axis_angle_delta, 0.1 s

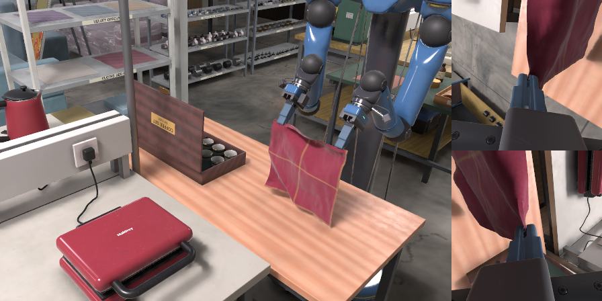R 500 -131 314, 61 -10 -78, 77 -14 62, 2. L 540 97 314, 61 -11 -79, -78 14 -62, 1. Base. Camera 1724 462 927, -73 -49 -48, -57 82 3

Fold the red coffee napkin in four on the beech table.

right position: -1.6 0.3 -2.0; rotation: 0.15 0.96 -0.22 2.2; gripper: 0.0
left position: -1.7 0.2 -2.0; rotation: 0.33 0.94 -0.01 2.0; gripper: 0.0
base: 0.0 0.0 0.0
